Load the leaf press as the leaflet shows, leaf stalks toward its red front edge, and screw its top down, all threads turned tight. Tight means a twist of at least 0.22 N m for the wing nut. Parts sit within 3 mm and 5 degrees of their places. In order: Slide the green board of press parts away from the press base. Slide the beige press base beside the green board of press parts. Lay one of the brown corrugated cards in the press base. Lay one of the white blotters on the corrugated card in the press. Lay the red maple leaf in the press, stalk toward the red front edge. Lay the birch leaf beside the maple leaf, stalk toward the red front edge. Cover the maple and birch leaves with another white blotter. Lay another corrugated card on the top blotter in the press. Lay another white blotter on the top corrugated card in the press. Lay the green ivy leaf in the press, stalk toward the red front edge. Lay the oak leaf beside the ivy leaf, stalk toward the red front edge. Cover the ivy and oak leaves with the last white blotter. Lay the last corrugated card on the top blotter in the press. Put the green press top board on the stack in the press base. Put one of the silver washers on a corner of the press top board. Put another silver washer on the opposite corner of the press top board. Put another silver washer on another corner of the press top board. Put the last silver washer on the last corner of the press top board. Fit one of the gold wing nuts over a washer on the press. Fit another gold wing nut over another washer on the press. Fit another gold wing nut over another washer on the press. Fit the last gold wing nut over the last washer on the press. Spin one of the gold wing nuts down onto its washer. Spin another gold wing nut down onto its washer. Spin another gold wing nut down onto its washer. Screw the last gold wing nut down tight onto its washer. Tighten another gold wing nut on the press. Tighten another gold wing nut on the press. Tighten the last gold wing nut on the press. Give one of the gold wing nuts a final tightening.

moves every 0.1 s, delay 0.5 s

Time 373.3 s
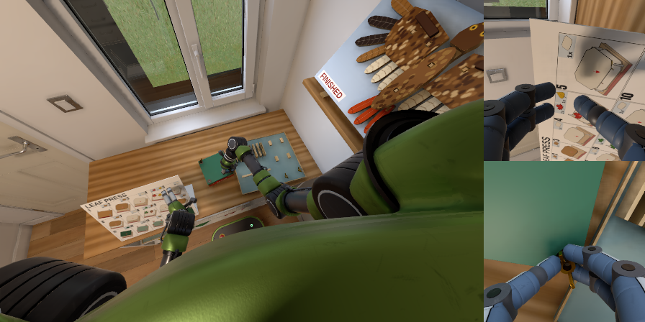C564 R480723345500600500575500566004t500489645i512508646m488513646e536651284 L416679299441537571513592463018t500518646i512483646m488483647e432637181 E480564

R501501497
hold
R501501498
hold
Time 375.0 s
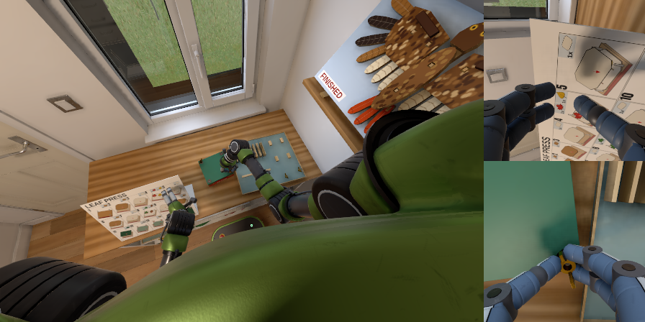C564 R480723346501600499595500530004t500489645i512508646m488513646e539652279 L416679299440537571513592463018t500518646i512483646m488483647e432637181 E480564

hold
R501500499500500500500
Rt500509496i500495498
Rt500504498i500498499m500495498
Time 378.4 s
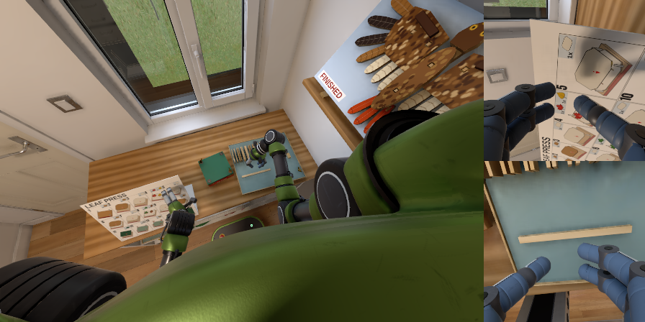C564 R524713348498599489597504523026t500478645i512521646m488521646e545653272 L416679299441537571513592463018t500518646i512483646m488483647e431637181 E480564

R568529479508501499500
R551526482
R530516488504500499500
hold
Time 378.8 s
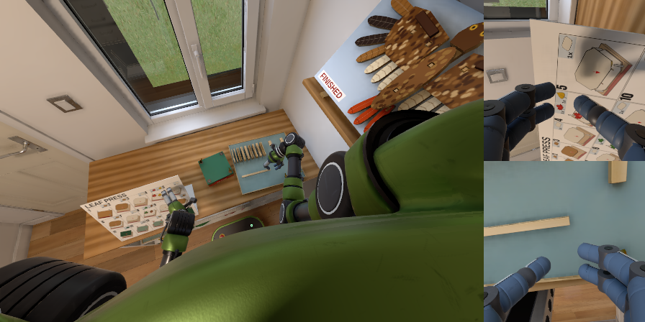C564 R552720346499600493598502520026t500478645i512521646m488521646e546653271 L416679299441537571513592463018t500518646i512483646m488483647e431637181 E480564

hold
hold
R498504499500498500500
R496509498500497500500
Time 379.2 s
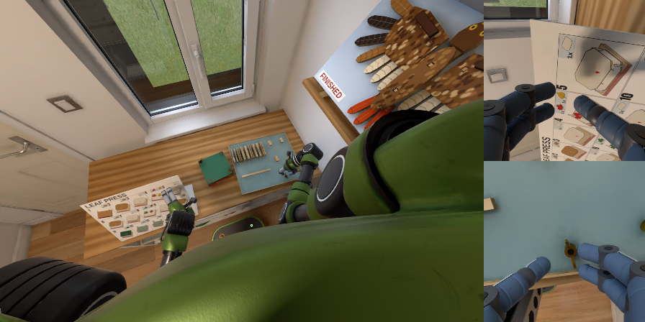C564 R568727341499600500598501520026t500478645i512521646m488521646e546653270 L416678299440537571513592463018t500518646i512483646m488483647e431637181 E480564

R496514498500497500500
R497517499
R499517500501499500500
R500515500
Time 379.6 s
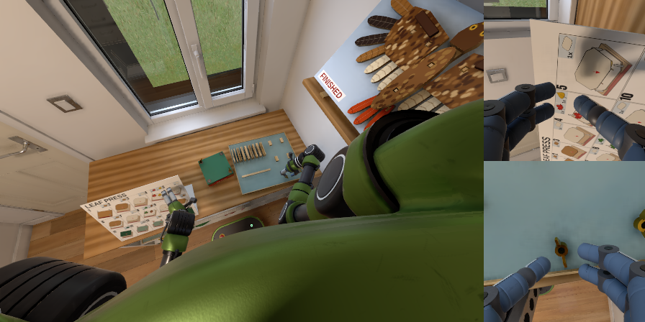C564 R568728340500600500598500521026t500478645i512521646m488521646e546653270 L416679299440537571513592463018t500518646i512483646m488483647e431637181 E480564

R500510499
hold
hold
hold
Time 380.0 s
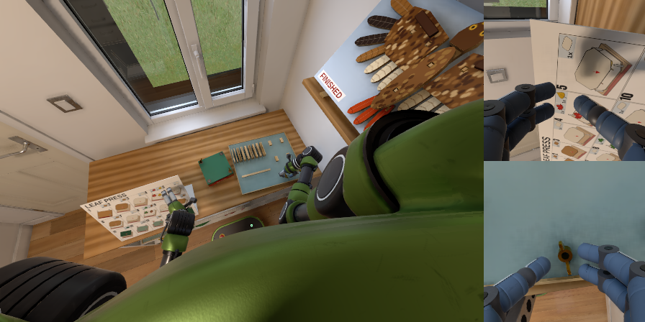C564 R567733340500600500597500523026t500478645i512521646m488521646e546653271 L416679299440537571513592463018t500518646i512483646m488483647e431637181 E480564

Rt500504500i500496500m500496500
hold
Rm500496500
Rt500504500i500496500m500496500
Rt500504500i500496500m500496500
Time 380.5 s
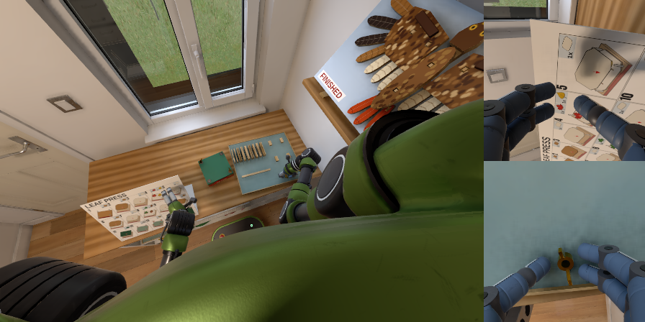C564 R567735340500600500597500523026t500478645i512521646m488521646e547653271 L416679299440537571513592463018t500518646i512483646m488483647e431637181 E480564

Rt500504500m500496500
Rt500504500i500496500m500496500
Rt500504500i500496500m500496500
Rt500504500m500496500
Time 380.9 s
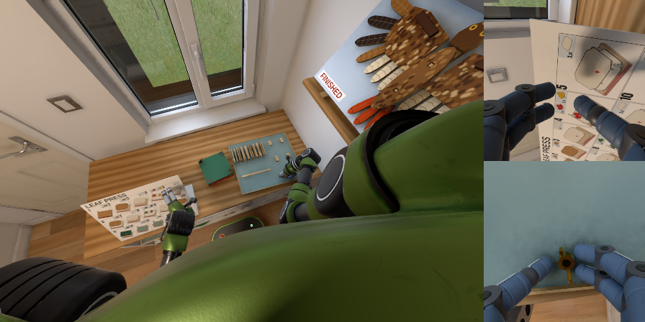C564 R567735340500600500597500523019t500481645i512517646m488517646e547653271 L416679299440537571513592463018t500518646i512483646m488483647e431637181 E480564

Rt500504500i500496500m500495500
Rt500499500i500496500m500501500
Rt500503499i500499500m500498499
Rt500507497i500496498m500495498
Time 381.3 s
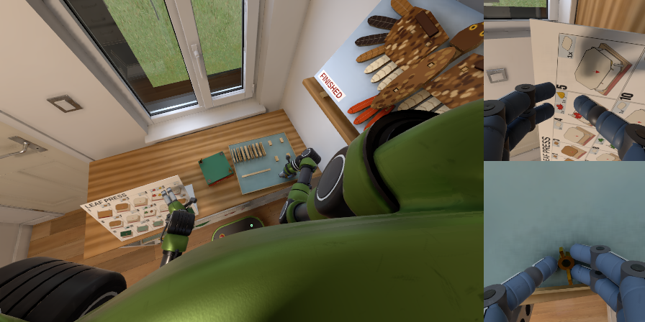C564 R567735340500600500597500523010t500485645i512513646m488513646e547653271 L416679299440537571513592463018t500518646i512483646m488483647e431637181 E480564

Rt500511496i500494497m500492497
Rm500492497
Rt500510496i500493497m500491496
hold
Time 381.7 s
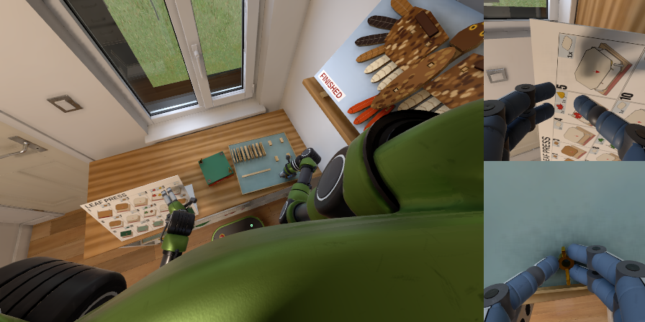C564 R567735340500600500597500523008t500486645i512511647m488512647e547653271 L416679299440537571513592463018t500518646i512483646m488483647e431637181 E480564

hold
Rm500491497
hold
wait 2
R500491500
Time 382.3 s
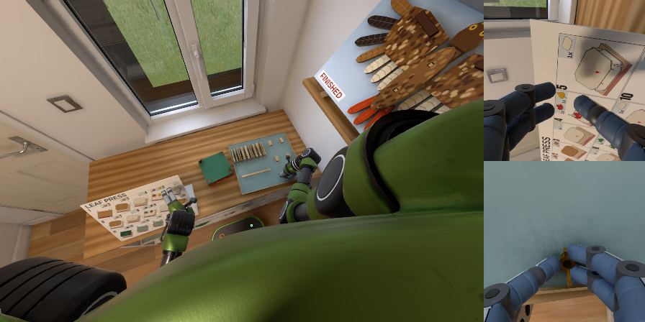C564 R567735340500600500597500523005t500488645i512510646m488511646e547653271 L416679299440537571513592463018t500518646i512483646m488483647e431637181 E480564

R498483500500499500500
R485476502499495499500
R469475503498490498500
R449478504497486497500
R435483503497483498500
R427486500497482499500
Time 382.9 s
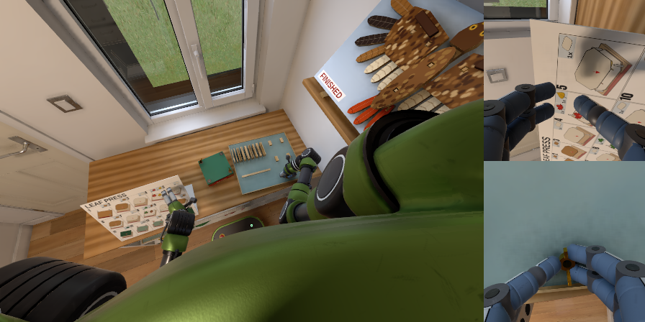C564 R567732340500600500597500524005t500488645i512510646m488511647e546653271 L416679299440537571513592463018t500518646i512483646m488483647e431637181 E480564

R424486498498482501500
R424485496499482502500
R424484495499482503500
R425483493500481503500
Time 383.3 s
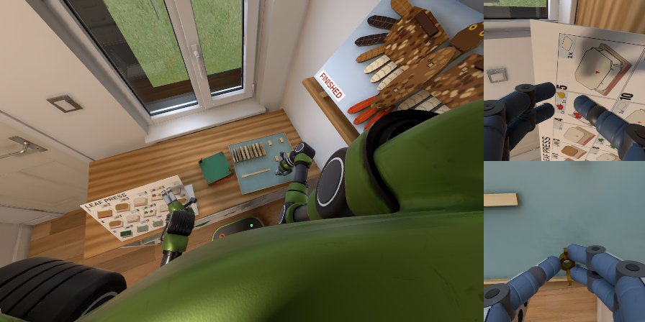C564 R553726342504600498593497537005t500488645i512510646m488511647e545653268 L416679299440537571513592463018t500518646i512483646m488483647e431637181 E480564

R425482493500481503500
R425481492500482503500
R425481492500482503500
R425481491500482503500
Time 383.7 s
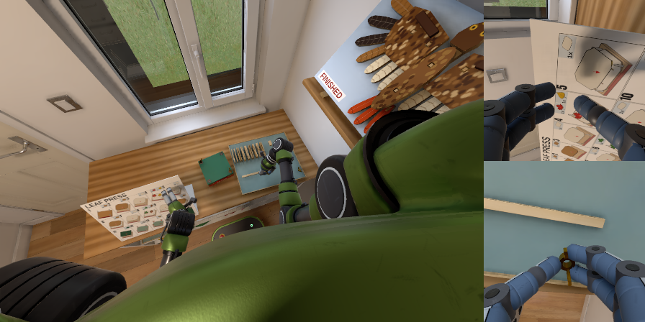C564 R528721341504600497583498555005t500488645i512510646m488511647e545653267 L416679299440537571513592463018t500518646i512483646m488483647e431637181 E480564

R425483490500482502500
R424484489500482502500
R424487488500482502500
R424494487500482502500
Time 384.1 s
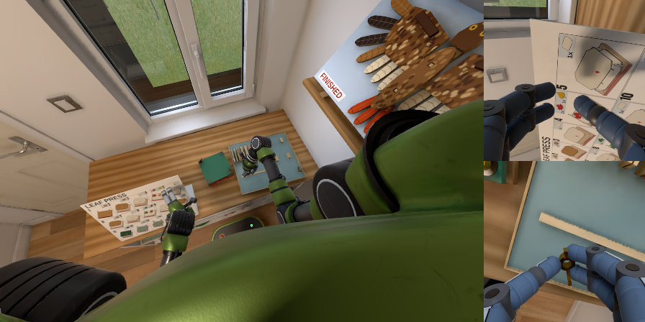C564 R503715339503600497570500572005t500488645i512510646m488511647e544653272 L416679299440537571513592463018t500518646i512483646m488483647e431637181 E480564

R425503486501482502500
R430519485501484502500
R439531486502486502500
R459528489501491502500
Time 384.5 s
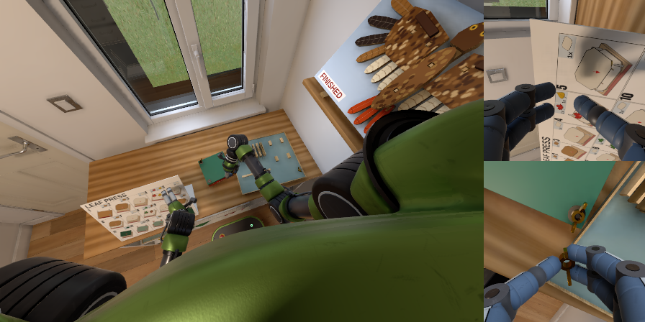C564 R478710336502600498553500585005t500488645i512510646m488511647e536652281 L416679299440537571513592463018t500518646i512483646m488483647e432637181 E480564

R480516494501495502500
hold
hold
R502500500
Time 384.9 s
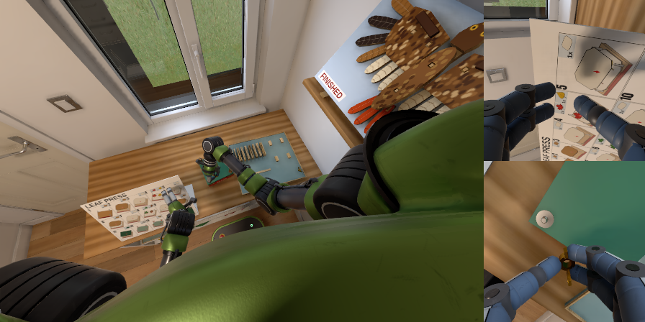C564 R453716331502600500534500594005t500488645i512510646m488511647e523648289 L416679299440537571513592463018t500518646i512483646m488483647e432637181 E480564

hold
R501502500
R501505500
R502508500t500508497m500490496
